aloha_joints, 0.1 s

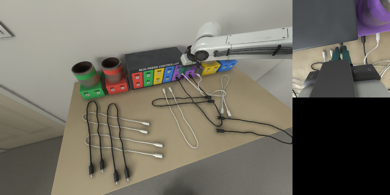R joints 59 98 -109 106 78 -58 51, 908 -146 118, 30 0 -95, 1 -100 0, 12. Torso joints 435. Base. Head -14 54. Camera 512 177 497, 56 -15 -81, -25 -97 0
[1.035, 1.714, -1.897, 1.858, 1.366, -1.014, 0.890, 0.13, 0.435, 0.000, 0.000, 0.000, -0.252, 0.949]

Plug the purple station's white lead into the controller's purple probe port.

[1.012, 1.698, -1.896, 1.812, 1.345, -0.995, 0.879, 0.00, 0.435, 0.000, 0.000, 0.000, -0.254, 0.950]
